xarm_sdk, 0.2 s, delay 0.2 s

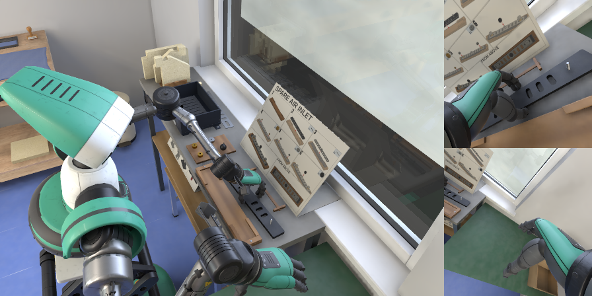R 329 -497 333, 0 0 -100, 100 0 0, 96, tips 15 -12 123, 21 106 124, 4 106 125, -13 107 122, -28 104 102. L 535 -56 17, 1 0 -100, -99 -12 -1, 52, tips 15 -14 124, 24 -82 126, 6 -81 125, -10 -40 66, -22 -39 60. Base. Camera 122 -771 981, 29 69 -67, 92 -39 0
right.set_servo_cartesian([328.9, -497.4, 332.8, -179.9, 0.0, 90.0])
right.set_gripper_position(850)
right.move_thumb(14.9, -12.0, 123.1)
right.move_index(21.1, 105.6, 124.2)
right.move_middle(3.9, 106.3, 125.3)
right.move_ring(-12.6, 106.7, 121.6)
right.move_little(-28.2, 104.3, 102.2)
left.set_servo_cartesian([535.4, -55.8, 17.0, -179.4, -0.2, -83.2])
left.set_gripper_position(464)
left.move_thumb(15.2, -13.8, 124.5)
left.move_index(23.7, -81.7, 125.6)
left.move_middle(6.2, -80.7, 125.2)
left.move_ring(-9.7, -40.5, 65.8)
left.move_little(-21.6, -39.0, 59.6)
base.move(0.0, 0.0, 0.0)

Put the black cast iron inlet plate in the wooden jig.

right.set_servo_cartesian([328.7, -497.8, 332.9, -180.0, 0.0, 89.9])
left.set_servo_cartesian([535.4, -55.4, 11.8, -179.3, -0.2, -83.2])
left.set_gripper_position(275)
left.move_thumb(15.2, -17.9, 124.5)
left.move_index(23.7, -73.9, 125.6)
left.move_middle(6.2, -73.3, 125.2)
left.move_ring(-9.7, -39.5, 66.2)
left.move_little(-21.4, -38.9, 59.7)
